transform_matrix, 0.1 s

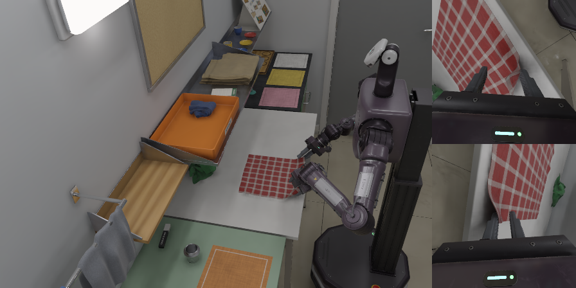R 368 -126 30, 69 32 -64, 58 27 76, 20. L 371 118 41, 35 -39 -85, -58 62 -52, 62. Base. Camera 258 1483 1324, 27 -76 -59, -96 -28 -8
right matrix: -0.420 0.585 0.694 0.368 0.908 0.271 0.321 -0.126 0.000 0.765 -0.644 0.030; gripper: 0.020
left matrix: -0.733 -0.582 0.353 0.371 -0.681 0.622 -0.387 0.118 0.006 -0.524 -0.852 0.041; gripper: 0.062
base: 0.000 0.000 0.000

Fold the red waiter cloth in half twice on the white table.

right matrix: -0.420 0.584 0.694 0.365 0.907 0.271 0.322 -0.127 0.000 0.765 -0.644 0.030
left matrix: -0.732 -0.631 0.257 0.370 -0.681 0.675 -0.283 0.119 0.005 -0.382 -0.924 0.038
